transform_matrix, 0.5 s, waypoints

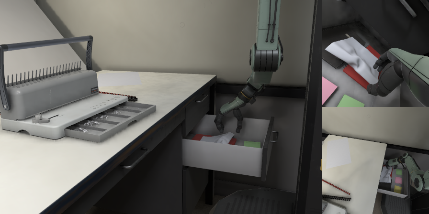R 251 -308 77, -4 -7 -100, 100 6 -4, 58, tips 19 18 148, 27 95 150, 5 95 150, -16 95 145. Camera -13 1172 619, 37 -89 -27, -92 -38 -3
matrix: -0.067 0.997 -0.038 0.251 0.996 0.064 -0.068 -0.308 -0.065 -0.042 -0.997 0.077; gripper: 0.058; thumb: 0.019 0.018 0.148; index: 0.027 0.095 0.150; middle: 0.005 0.095 0.150; ring: -0.016 0.095 0.145

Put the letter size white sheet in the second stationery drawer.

matrix: -0.072 0.992 -0.102 0.254 0.995 0.064 -0.080 -0.314 -0.073 -0.107 -0.992 0.042; ring: -0.016 0.095 0.146
